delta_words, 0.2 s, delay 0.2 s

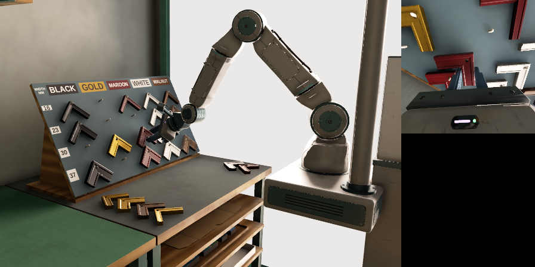R -188 306 1436, -74 47 48, 10 -63 77, 29. Camera 449, 0 20 98, 100 -1 0

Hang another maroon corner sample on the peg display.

R left 13 down 9 away 8 close 29
